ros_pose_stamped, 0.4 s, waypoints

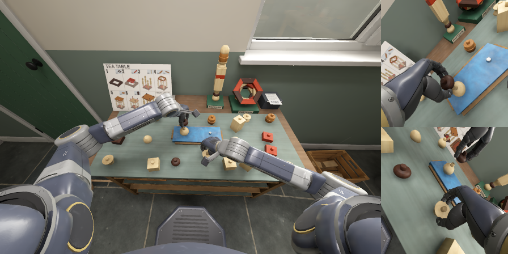R 406 -75 51, -1 0 -100, 87 50 -1, 44, tips 15 17 124, 24 75 125, 6 75 125, -10 41 57, -22 41 52. L 554 51 124, 0 0 -100, -97 26 0, 38, tips 15 -20 124, 24 -73 125, 6 -72 125, -10 -42 56, -22 -41 51. Base. Camera 109 2 636, 62 2 -78, 3 -100 0
right_pose: {position: {x: 0.4060, y: -0.0755, z: 0.0506}, orientation: {x: -0.501, y: -0.865, z: 0.002, w: 0.002}}
right_gripper: {position: 0.0436}
right_thumb: {thumb_x: 0.0151, thumb_y: 0.0167, thumb_z: 0.1242}
right_index: {index_x: 0.0243, index_y: 0.0754, index_z: 0.1252}
right_middle: {middle_x: 0.0064, middle_y: 0.0751, middle_z: 0.1249}
right_ring: {ring_x: -0.0103, ring_y: 0.0413, ring_z: 0.0567}
right_little: {little_x: -0.0216, little_y: 0.0409, little_z: 0.0515}
left_pose: {position: {x: 0.5537, y: 0.0508, z: 0.1240}, orientation: {x: 0.608, y: -0.794, z: 0.003, w: 0.000}}
left_gripper: {position: 0.0380}
left_thumb: {thumb_x: 0.0154, thumb_y: -0.0196, thumb_z: 0.1242}
left_index: {index_x: 0.0241, index_y: -0.0730, index_z: 0.1254}
left_middle: {middle_x: 0.0065, middle_y: -0.0722, middle_z: 0.1249}
left_ring: {ring_x: -0.0104, ring_y: -0.0419, ring_z: 0.0563}
left_little: {little_x: -0.0217, little_y: -0.0408, little_z: 0.0513}
base: {forward: 0.0000, left: 0.0000, turn_left: 0.000}

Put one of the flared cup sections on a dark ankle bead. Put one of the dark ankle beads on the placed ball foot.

right_pose: {position: {x: 0.4062, y: -0.0757, z: 0.0504}, orientation: {x: -0.501, y: -0.865, z: 0.002, w: 0.002}}
right_gripper: {position: 0.0287}
right_thumb: {thumb_x: 0.0172, thumb_y: 0.0435, thumb_z: 0.1182}
right_index: {index_x: 0.0227, index_y: 0.0610, index_z: 0.1223}
right_middle: {middle_x: 0.0061, middle_y: 0.0625, middle_z: 0.1213}
right_ring: {ring_x: -0.0102, ring_y: 0.0432, ring_z: 0.0558}
right_little: {little_x: -0.0212, little_y: 0.0409, little_z: 0.0514}
left_pose: {position: {x: 0.5425, y: 0.0514, z: 0.1174}, orientation: {x: 0.608, y: -0.794, z: -0.001, w: 0.003}}
left_gripper: {position: 0.0230}
left_thumb: {thumb_x: 0.0179, thumb_y: -0.0456, thumb_z: 0.1171}
left_index: {index_x: 0.0225, index_y: -0.0592, index_z: 0.1224}
left_middle: {middle_x: 0.0060, middle_y: -0.0594, middle_z: 0.1209}
left_ring: {ring_x: -0.0107, ring_y: -0.0422, ring_z: 0.0561}
left_little: {little_x: -0.0212, little_y: -0.0408, little_z: 0.0512}
